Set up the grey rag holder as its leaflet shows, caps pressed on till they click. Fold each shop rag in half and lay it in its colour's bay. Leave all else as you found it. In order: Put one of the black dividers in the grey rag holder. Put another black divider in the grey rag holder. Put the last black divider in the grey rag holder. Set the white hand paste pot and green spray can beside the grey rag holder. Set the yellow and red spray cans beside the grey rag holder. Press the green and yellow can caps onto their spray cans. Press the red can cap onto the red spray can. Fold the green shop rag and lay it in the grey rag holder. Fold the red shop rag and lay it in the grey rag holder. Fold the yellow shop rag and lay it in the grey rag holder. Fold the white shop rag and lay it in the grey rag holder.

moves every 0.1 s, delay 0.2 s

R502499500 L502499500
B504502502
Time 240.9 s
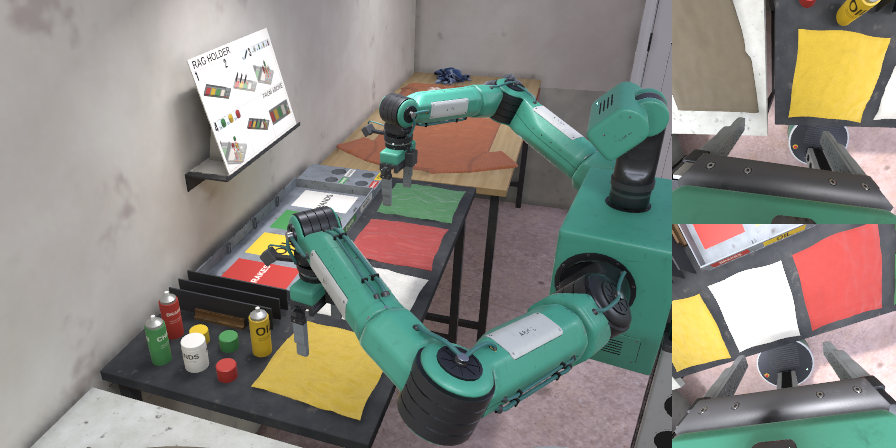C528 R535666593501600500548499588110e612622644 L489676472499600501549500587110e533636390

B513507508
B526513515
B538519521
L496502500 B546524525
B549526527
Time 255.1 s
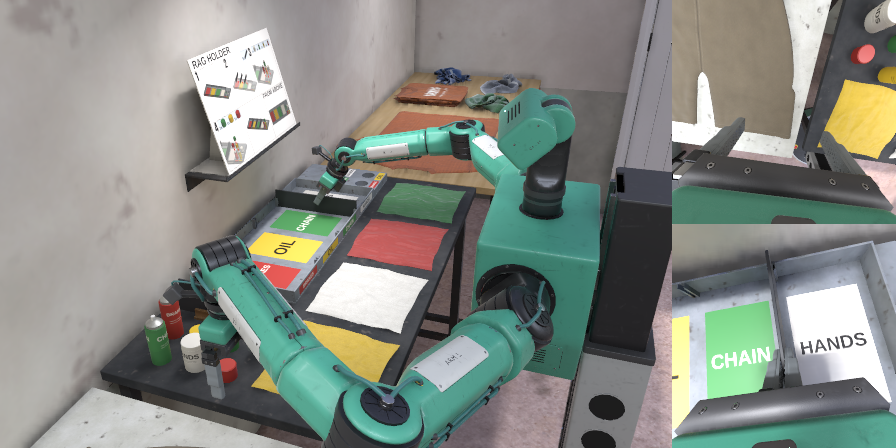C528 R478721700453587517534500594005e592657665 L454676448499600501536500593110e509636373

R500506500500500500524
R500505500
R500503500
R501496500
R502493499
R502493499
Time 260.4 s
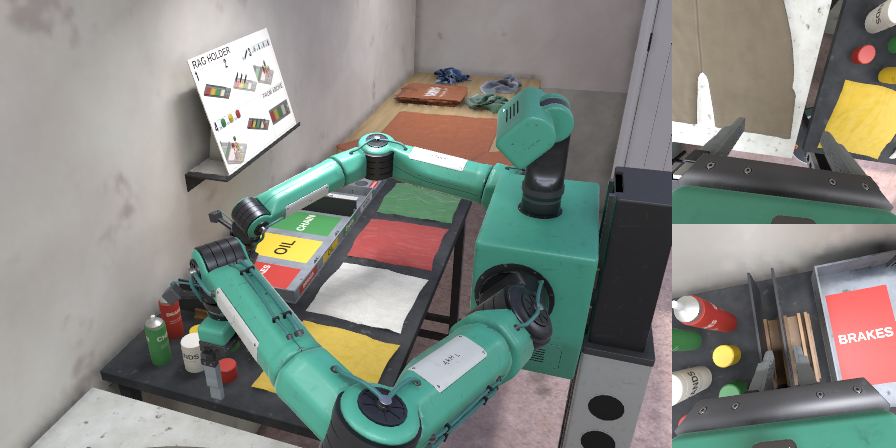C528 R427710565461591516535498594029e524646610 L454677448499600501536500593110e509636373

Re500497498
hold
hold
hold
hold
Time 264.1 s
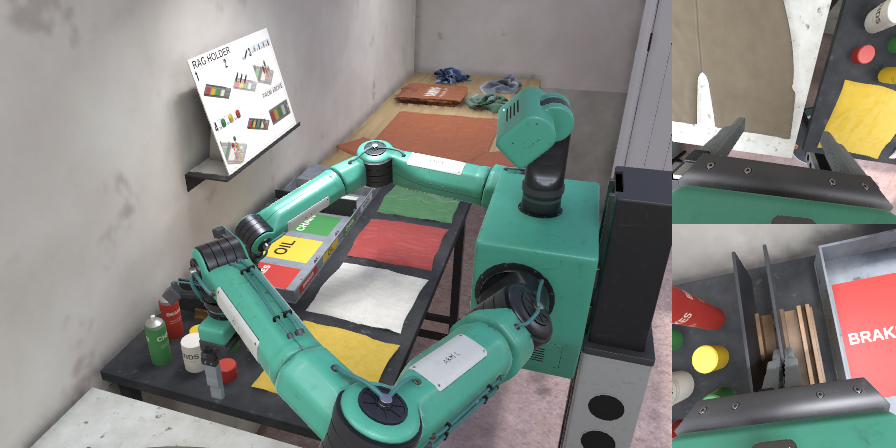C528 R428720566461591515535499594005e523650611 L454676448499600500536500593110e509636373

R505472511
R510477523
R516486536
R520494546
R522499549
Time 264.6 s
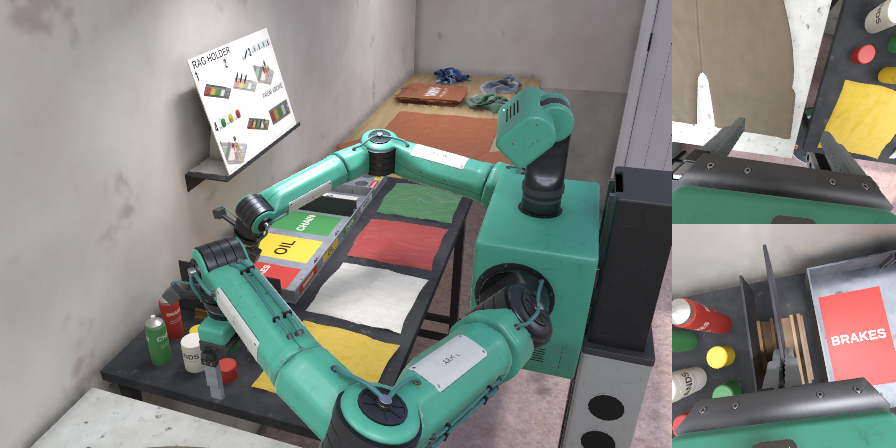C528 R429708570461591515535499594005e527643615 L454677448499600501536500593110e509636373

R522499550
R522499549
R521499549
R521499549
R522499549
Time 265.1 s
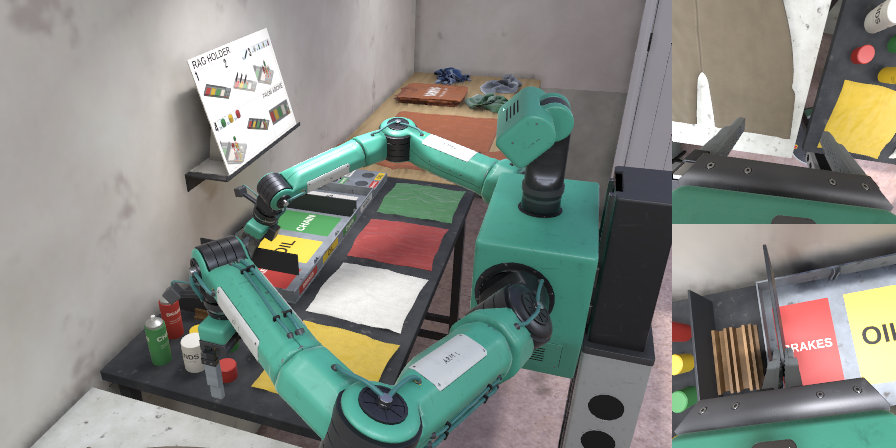C528 R439707596461591515535500594005e541643635 L454676448499600501536500593110e509636373

R522499550e529501522
R522499549e529500520
R521498549
R522499549501500500500
R522499550
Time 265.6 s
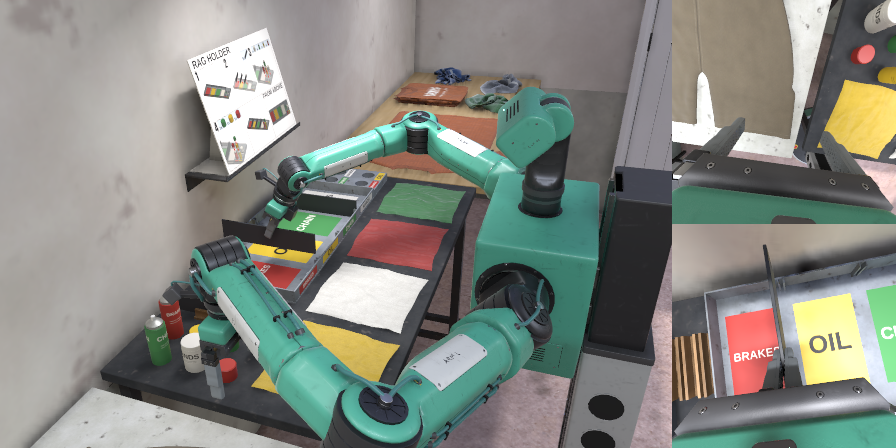C528 R449707623461591515535500594005e557643649 L454676448499600501536500593110e509636373

R521499548
R519501543
R516504537
R513505530
R511505523
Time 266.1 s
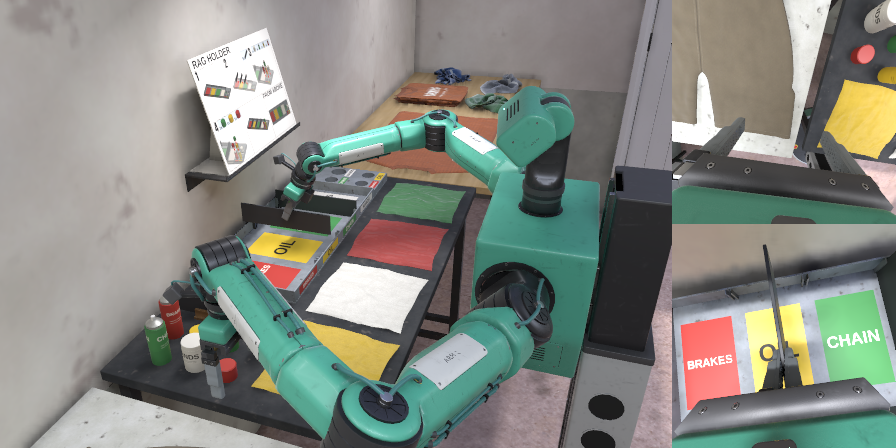C528 R459708649461591515534499594005e572646658 L454676448499600500536500593110e509636373

R509505517
R507504513
R504501507
hold
hold
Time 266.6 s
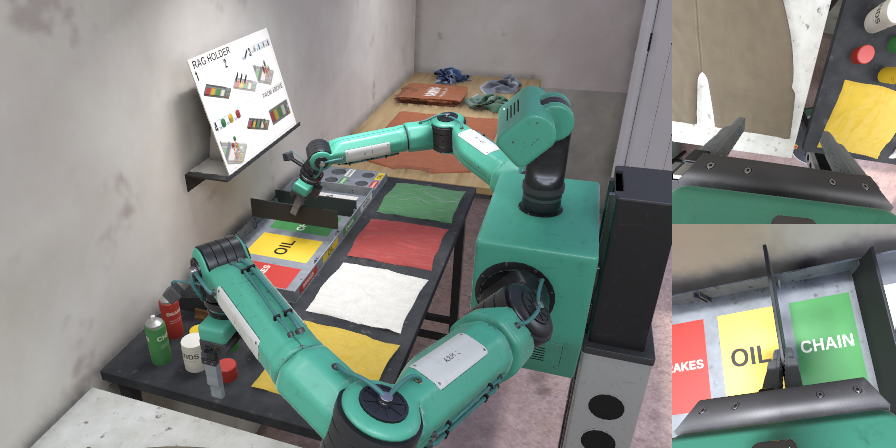C528 R463711662461591515534499594005e577649660 L454676448499600500536500593110e509635373

hold
hold
R501499499
R501499498
hold
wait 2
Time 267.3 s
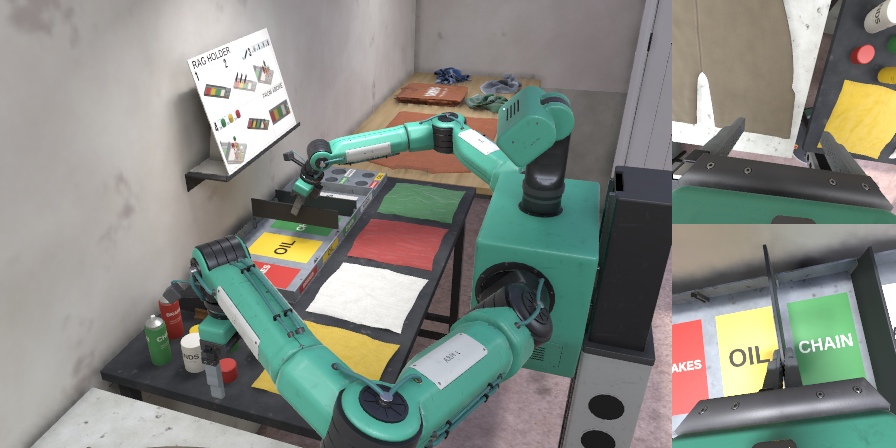C528 R463711662461591515535499594005e577649660 L454676448499600500536500593110e509635373

R500501501e497497498
R500504501499500501500e497500499
R500506500
R501507500
R501507500
R501505500
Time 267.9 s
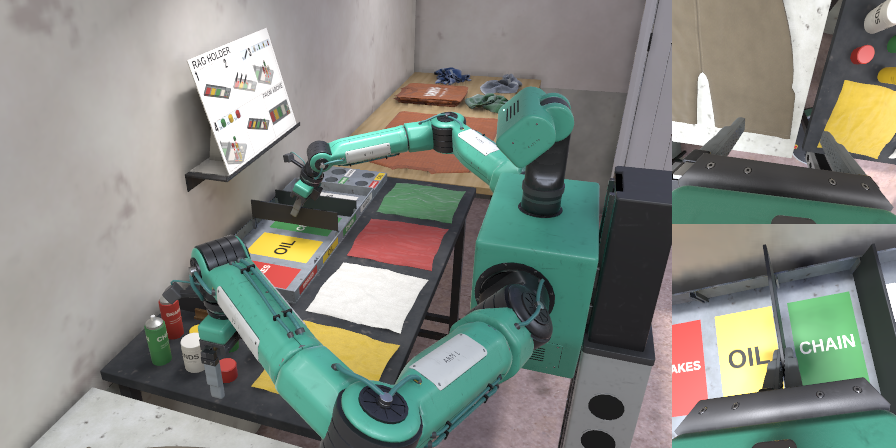C528 R463713662460591514535500594005e577649660 L454676448499600500536500593110e509635373

hold
hold
R501499499
hold
R501500500
R501502500
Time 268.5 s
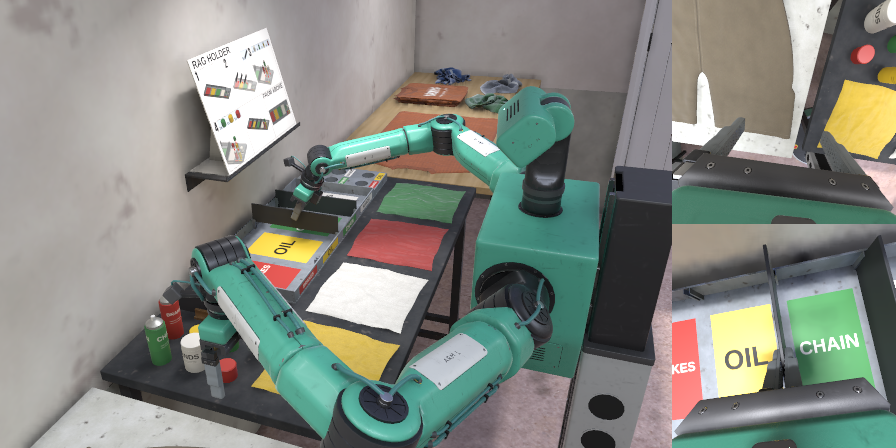C528 R463716662460591514535500594005e577650660 L454676448499600500536500593110e509636373

R501505500
R501507500
R501508500
R501508500
R501508500
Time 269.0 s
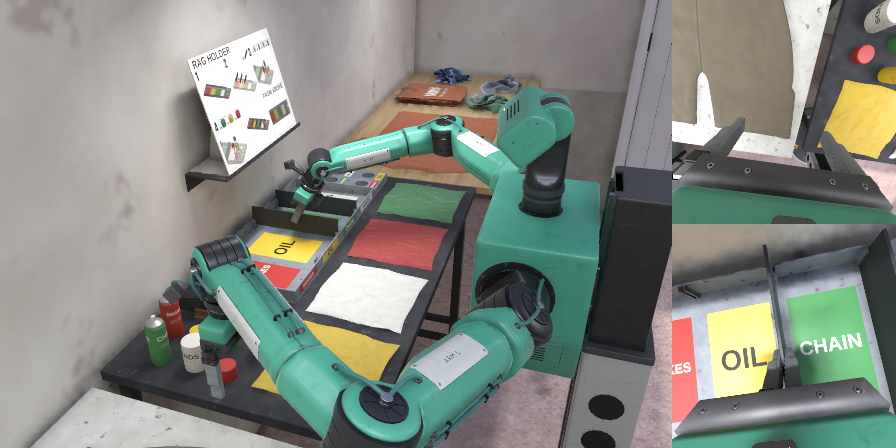C528 R463718662460591514535500594005e577651660 L454676448499600500536500593110e509636373

R501508500
R501507499
hold
R501505500500500500500
R501505500
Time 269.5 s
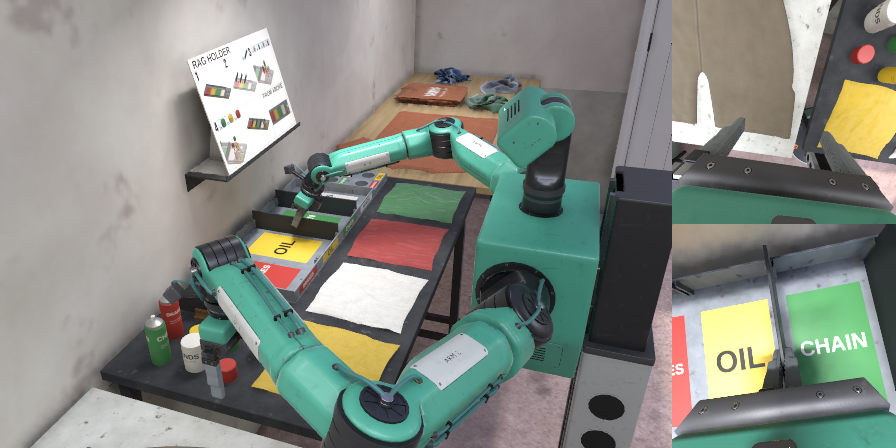C528 R463722662461591515535500594005e576653660 L454676448499600500536500593110e509636373

hold
R501505500500500500524
R501504500
R500501500
R501495500
R502494500
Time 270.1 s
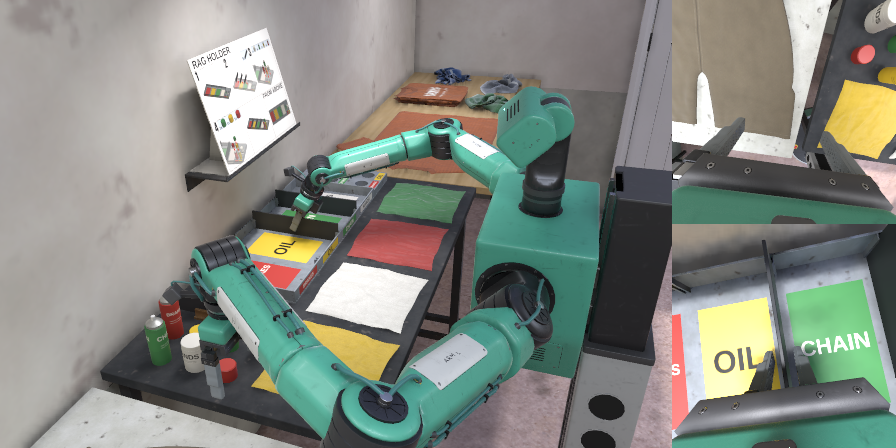C528 R463723662461591515534500594029e576653660 L454677448499600500536500593110e509636373

R502495500
R501495500
R501489499
R502481499
R503473499
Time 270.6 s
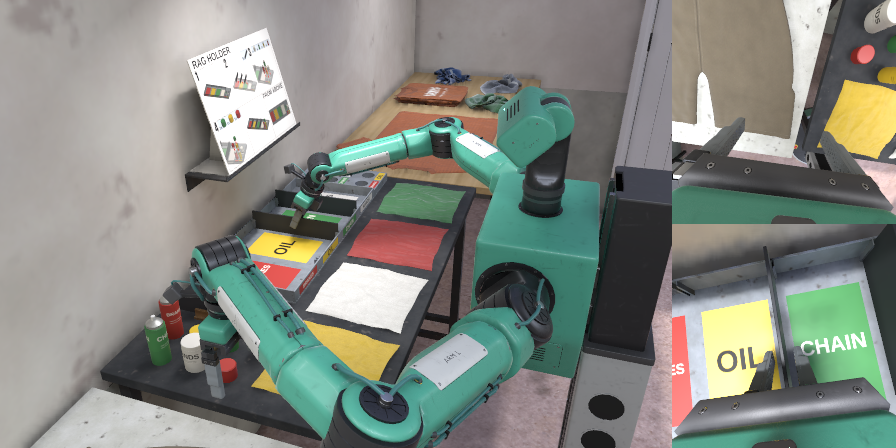C528 R463721662461591515534500594029e576652660 L454676448499600500536500593110e509636373

R502469499
R502474499
R502482499
R502492500
R501497500
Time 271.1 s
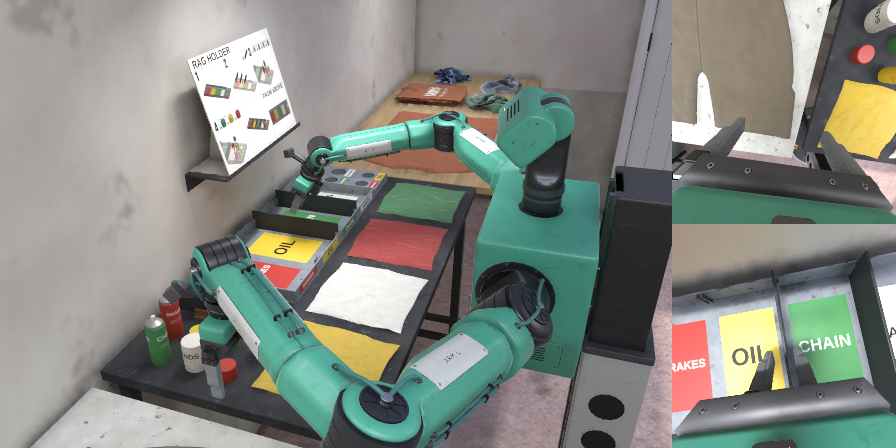C528 R464708662461591515534500594029e578648660 L454676448499600500536500593110e509636373

hold
hold
R499499495
R496499488e490495496
R491499477e484495494
R487498468499500499500
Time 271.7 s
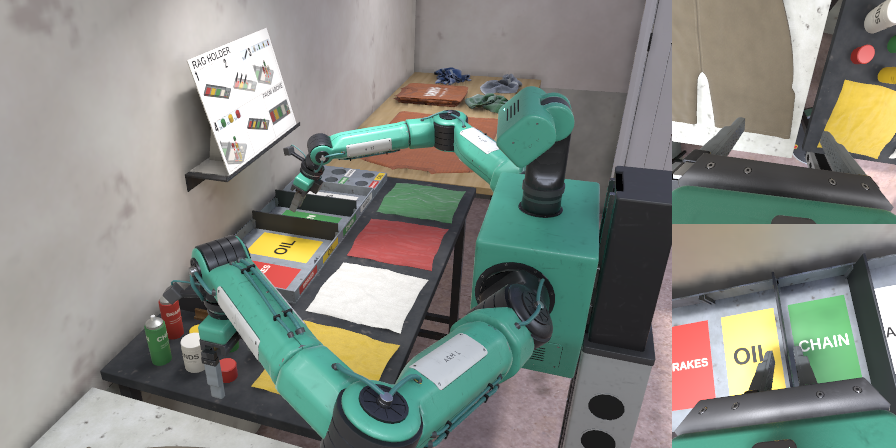C528 R463707661461591515535500594029e578647660 L454676448499600500536500593110e509636373

R484499460
R482500455500500499500
R481499453500500499500
R482498453
R482499453499500499500e470495482
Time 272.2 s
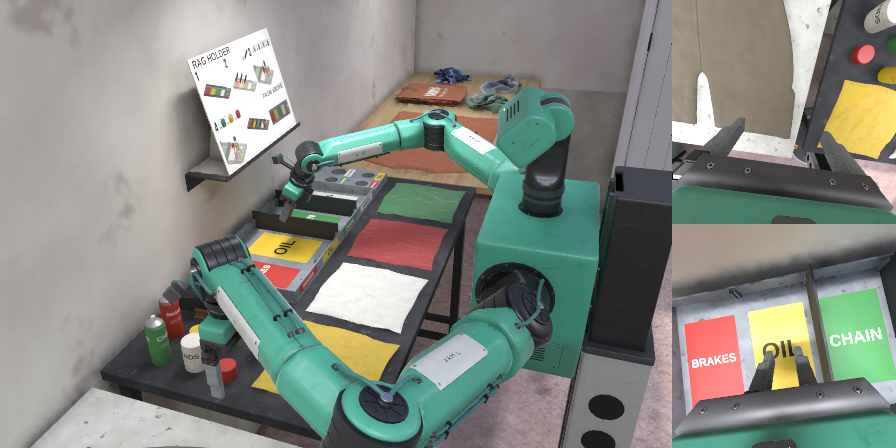C528 R456707643462591514535500594029e568645656 L454676448499600500536500593110e509636373

R482499453
R481499454
R481499454500500499500
R482499454
R482499454499500499500
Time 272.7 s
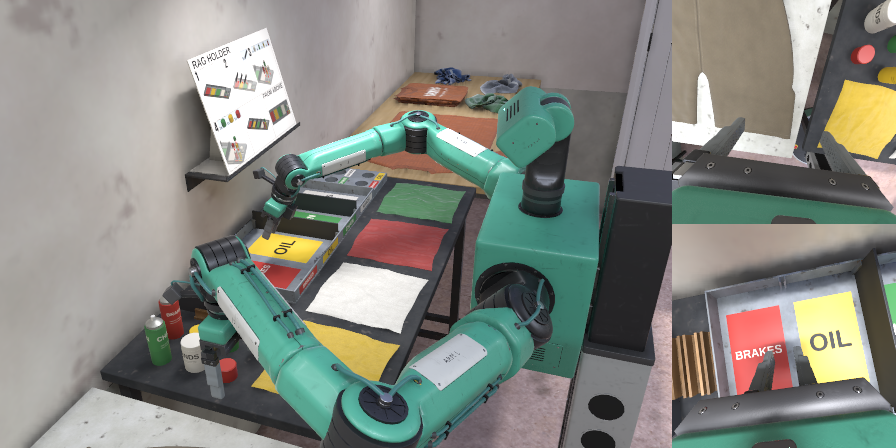C528 R447706617464592514535500594029e553643645 L454676448499600500536500593110e509636373

R482499454
R482499454
R482499454500500499500e471499466
R482498454e471499463
R482498454499499499500e472502462
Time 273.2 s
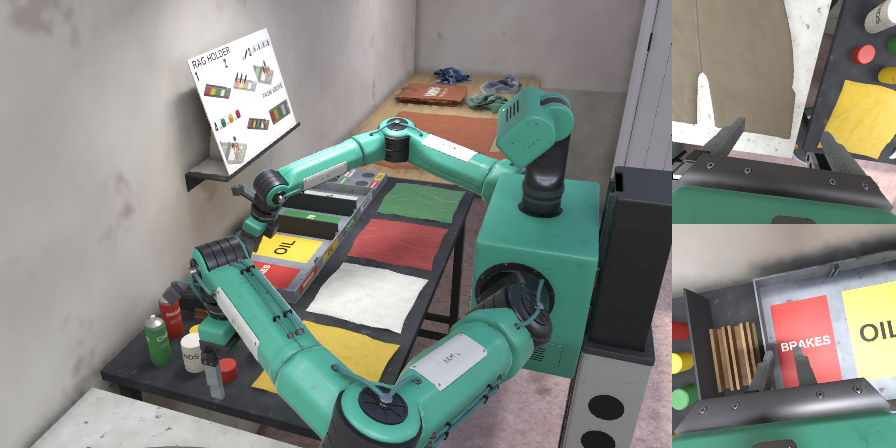C528 R437706592465593513535500594029e537643630 L454676448499600500536500593110e509636373

R482499454
R482499455499500500500
R483501457
R487509467500500499500
R492516479
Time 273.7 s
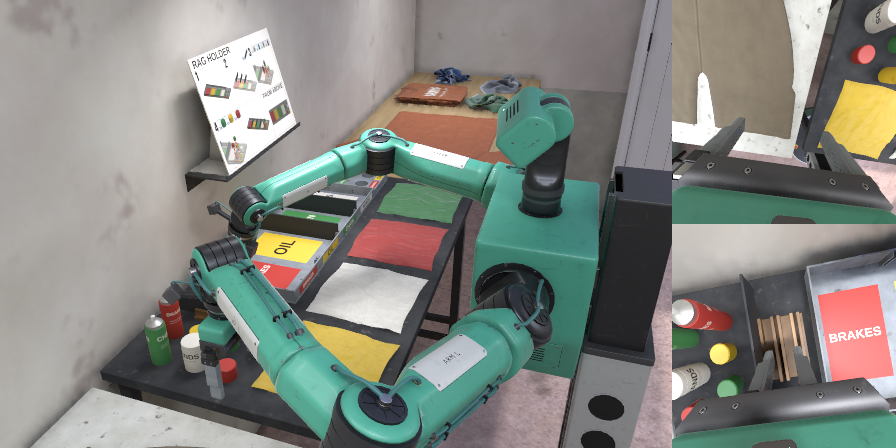C528 R428706566467594512535500594029e524643610 L454676448499600500536500593110e509636373

R497518491
R500518497
R502517501
R502516500
R501514500
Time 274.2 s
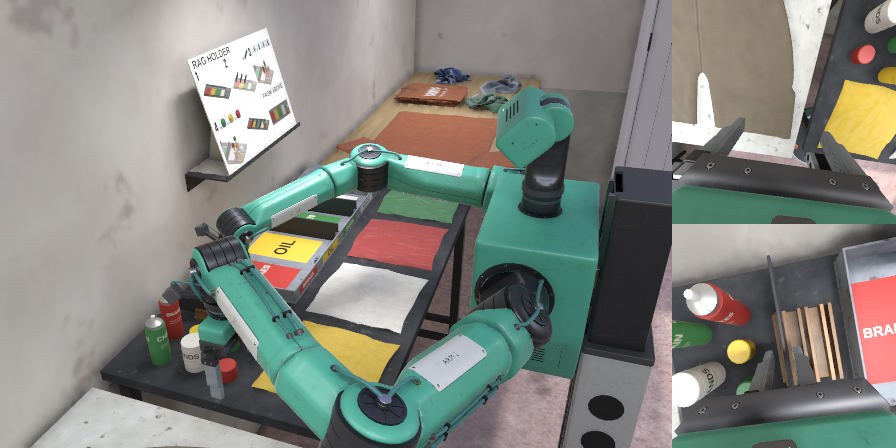C528 R424714556469594513535499594029e519648599 L454676448499600500536500593110e509635373

R501511501
hold
R502501501
hold
hold
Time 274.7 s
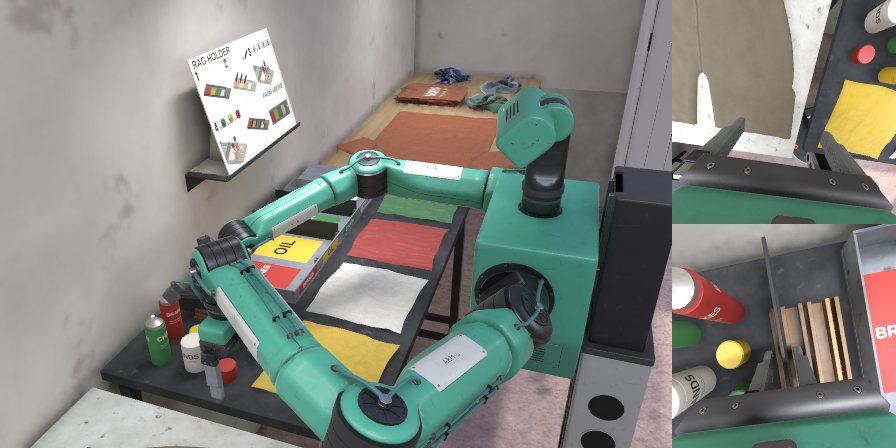C528 R424721556468594513535499594029e518652599 L454676448499600500536500593110e509635373

hold
hold
R502499501
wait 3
R501499501500500500492
hold
R501499500500500500492
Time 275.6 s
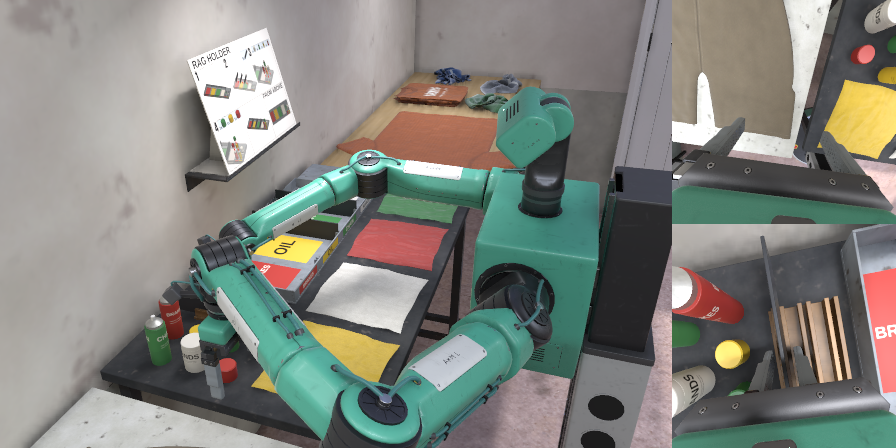C528 R424721556468594513535499594029e519652599 L454676448499600500536500593110e509635373

hold
R502499500500500501495
hold
R502498501500500500497
hold
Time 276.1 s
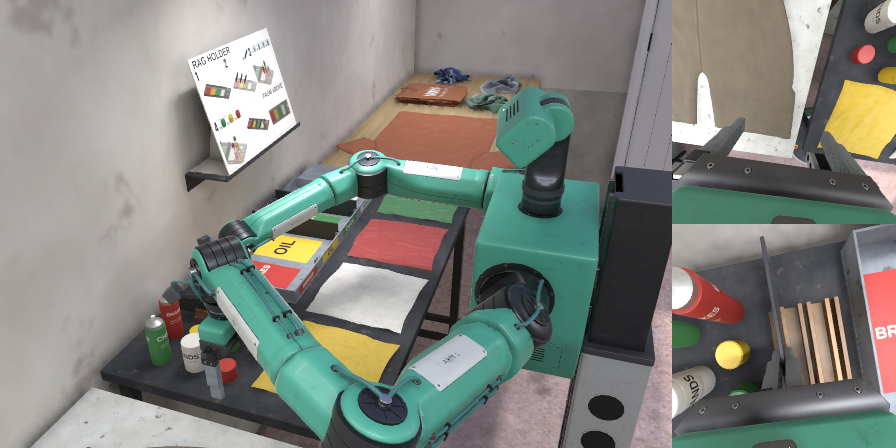C528 R424722556468594513535499594006e519652599 L454676448499600500536500593110e509635373

hold
hold
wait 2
R501493501
R501487500
R501480500
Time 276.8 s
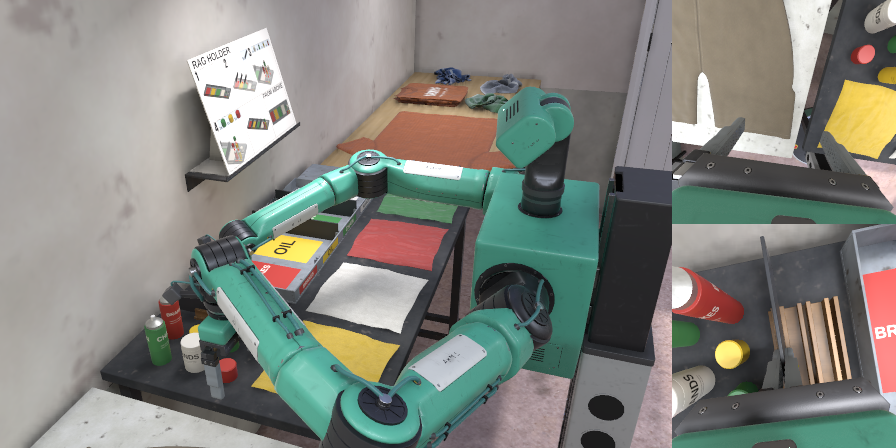C528 R424721556468594513534499594005e519652599 L454676448499600500536500593110e509635373

R502475502
R505472508
R509475516
R514484530
R518494542
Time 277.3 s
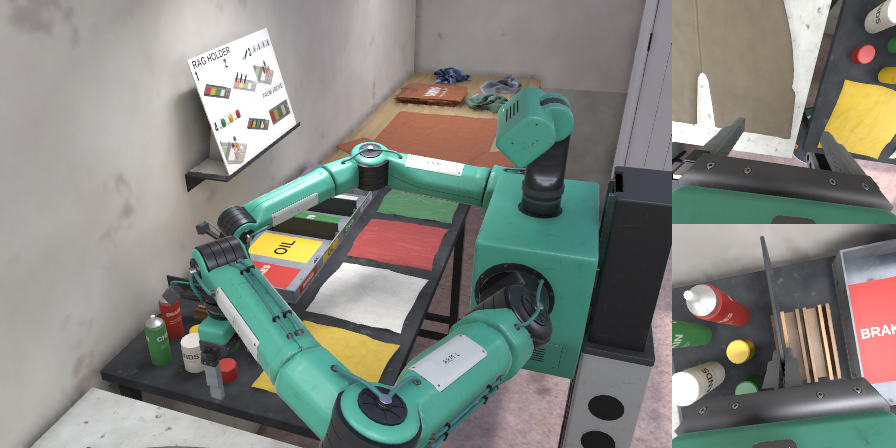C528 R424711557468594513534499594005e520647601 L454676448499600501536500593110e509635373

R520498547
R520499547
R520499547
R520499546
R521499546
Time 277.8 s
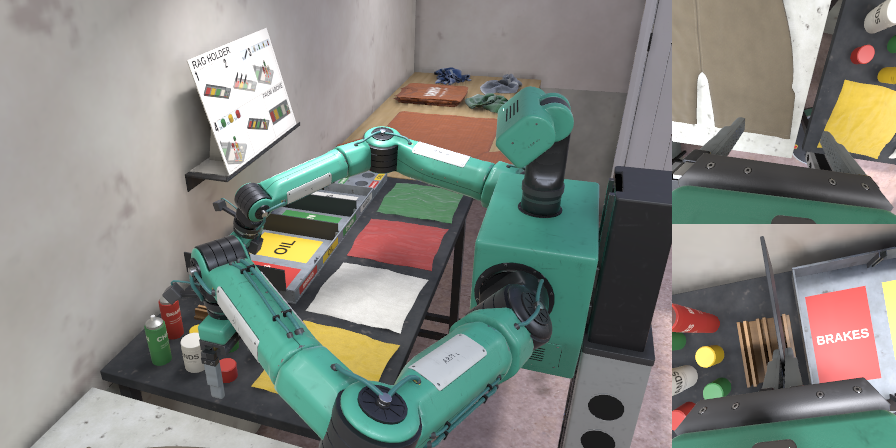C528 R432707578468594513534499594005e529643619 L454676448499600500536500593110e509636373

R521499546
R520499547e526500526
R519500545e525500523
R517502539e522502519
R515504533
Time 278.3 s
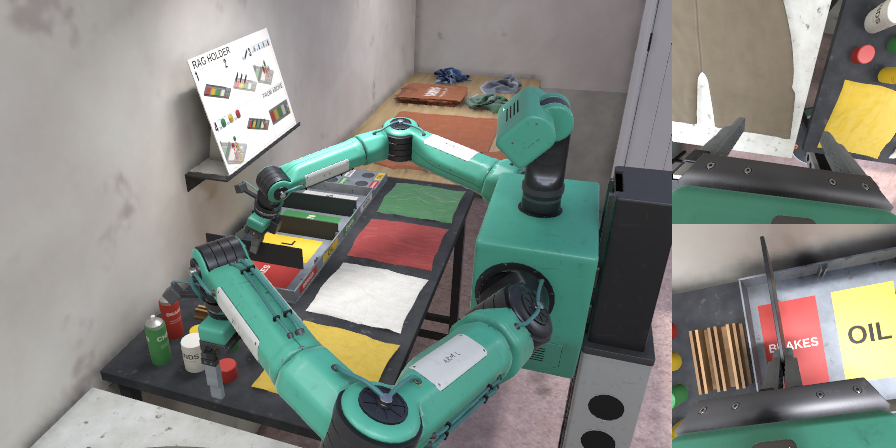C528 R441708603468594512534499594005e543643637 L454676448499600501536500593110e509636373

R512505527
R510505521
R508505516
R507504512
R504501506
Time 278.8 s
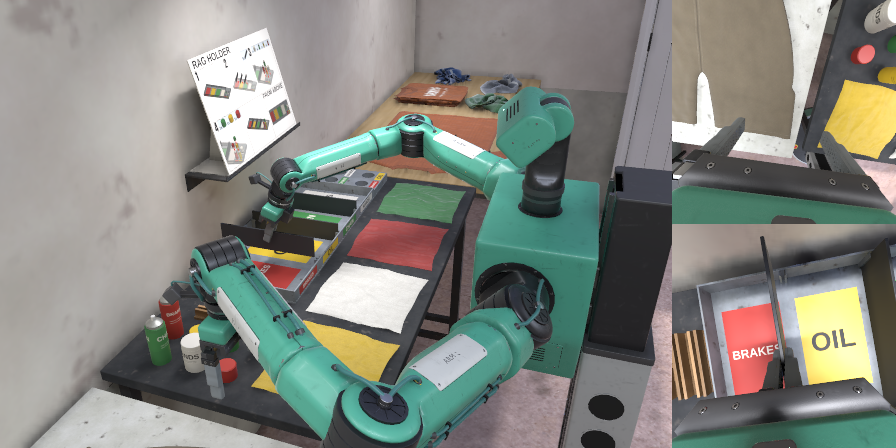C528 R447710620468594512534499594005e552645645 L454676448499600500536500593110e509636373

R502499502
hold
hold
R501502500499500501500
R501504500
R501506501
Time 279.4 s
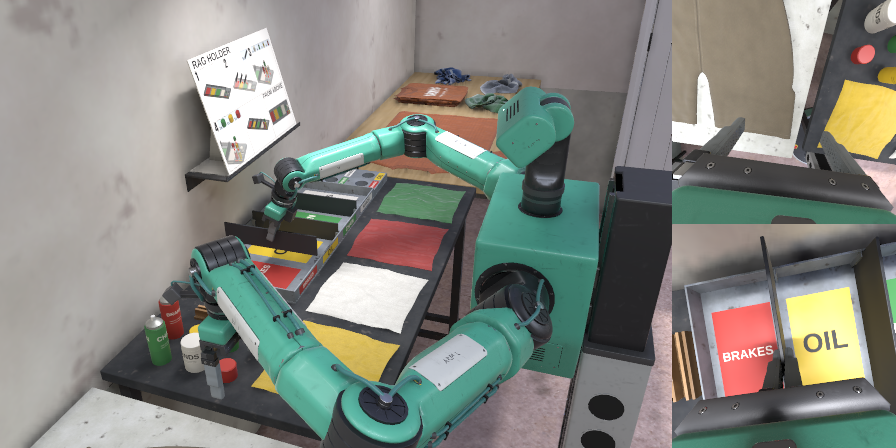C528 R449712624468594513535499594005e554646647 L454676448499600500536500593110e509636373

R501506500
R501506500
R501505500
R502503500
hold
